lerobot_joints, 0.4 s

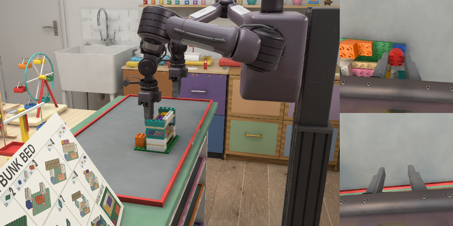R joints 123 52 -128 119 -71 12 -27, 422 -239 117, 0 0 -100, -2 -100 0, 44. L joints 104 12 -113 92 -70 13 -11, 473 14 75, 0 0 -100, -1 -100 0, 30. Torso joints 685. Base. Camera 84 1235 530, 23 -92 -32, -97 -24 0
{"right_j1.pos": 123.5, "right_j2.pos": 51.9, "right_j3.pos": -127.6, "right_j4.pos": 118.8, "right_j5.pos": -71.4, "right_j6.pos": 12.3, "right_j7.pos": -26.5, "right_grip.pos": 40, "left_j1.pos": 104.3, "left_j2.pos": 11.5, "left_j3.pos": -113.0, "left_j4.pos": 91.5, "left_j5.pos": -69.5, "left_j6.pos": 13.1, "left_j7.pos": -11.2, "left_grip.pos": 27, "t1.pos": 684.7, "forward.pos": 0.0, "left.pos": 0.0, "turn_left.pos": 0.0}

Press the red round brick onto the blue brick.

{"right_j1.pos": 123.5, "right_j2.pos": 51.9, "right_j3.pos": -127.6, "right_j4.pos": 118.8, "right_j5.pos": -71.4, "right_j6.pos": 12.3, "right_j7.pos": -26.5, "right_grip.pos": 40, "left_j1.pos": 103.3, "left_j2.pos": 10.3, "left_j3.pos": -113.1, "left_j4.pos": 91.0, "left_j5.pos": -69.1, "left_j6.pos": 12.4, "left_j7.pos": -10.6, "left_grip.pos": 19, "t1.pos": 684.7, "forward.pos": 0.0, "left.pos": 0.0, "turn_left.pos": 0.0}
